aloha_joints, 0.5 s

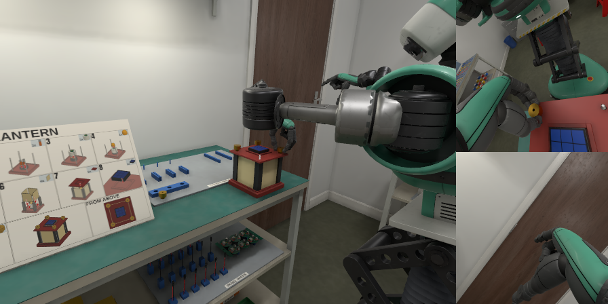R joints 67 96 -48 121 -135 34 -125, 564 -382 329, 65 0 -76, 76 -1 65, 72, tips 16 -12 123, 15 106 123, 6 44 74, -10 40 66, -21 39 59. L joints 96 24 -85 72 124 -101 -100, 472 50 155, 0 -1 -100, 89 46 -1, 17, tips 15 -29 124, 24 -61 125, 6 -60 125, -10 -43 56, -22 -42 51. Torso joints 224. Base. Camera -97 763 416, 74 -60 -30, -62 -78 4
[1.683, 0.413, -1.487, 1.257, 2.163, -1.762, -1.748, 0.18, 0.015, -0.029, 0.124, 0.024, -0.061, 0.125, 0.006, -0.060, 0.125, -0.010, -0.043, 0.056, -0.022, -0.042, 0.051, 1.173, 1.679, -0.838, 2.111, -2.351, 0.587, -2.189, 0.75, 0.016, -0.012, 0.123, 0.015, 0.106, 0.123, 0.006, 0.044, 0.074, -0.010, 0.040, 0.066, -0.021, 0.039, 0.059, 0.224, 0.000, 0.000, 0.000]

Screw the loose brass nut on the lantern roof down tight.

[1.684, 0.649, -1.492, 1.537, 2.142, -1.373, -1.197, 0.23, 0.015, -0.026, 0.124, 0.024, -0.063, 0.125, 0.007, -0.063, 0.125, -0.011, -0.044, 0.055, -0.021, -0.042, 0.051, 1.175, 1.680, -0.835, 2.111, -2.346, 0.589, -2.193, 0.75, 0.016, -0.012, 0.123, 0.015, 0.106, 0.123, 0.006, 0.044, 0.074, -0.010, 0.040, 0.066, -0.021, 0.039, 0.059, 0.223, 0.000, 0.000, 0.000]
